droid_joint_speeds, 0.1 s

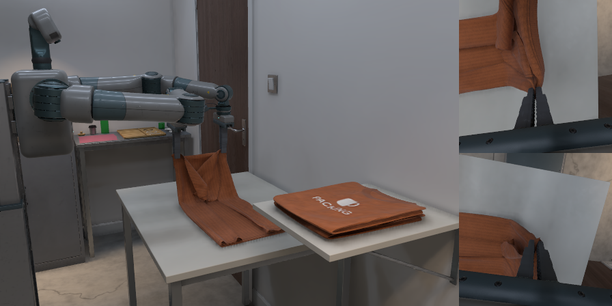R joints 84 13 -86 100 85 -91 87, 550 41 1006, -1 5 -100, 0 100 5, 7. L joints 94 3 -104 47 -79 84 -137, 771 40 1007, -1 5 -100, 0 100 5, 5. Torso joints 774. Base. Camera 55 -1622 1411, 40 89 -23, 91 -41 -1

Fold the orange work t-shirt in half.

[0.05, 0.10, 0.04, 0.14, 0.00, -0.01, 0.03, 0.95, 0.07, -0.03, 0.00, 0.09, -0.02, 0.00, 0.12, 1.00, 0.000, 0.000, 0.000, 0.00]
